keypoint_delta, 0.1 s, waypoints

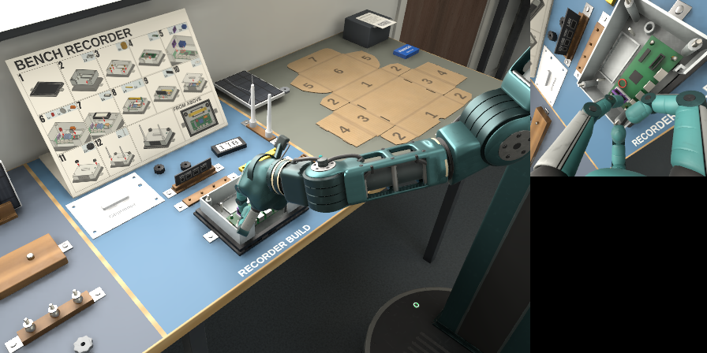R -33 629 639, -36 87 34, 64 50 -59, 10, tips 0 0 152, 17 10 112, -17 10 112. Base. Camera 1486, 0 65 76, 100 -1 0

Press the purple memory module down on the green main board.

R500503501498499502504503497t500500500i500500500m500500502 B500500500
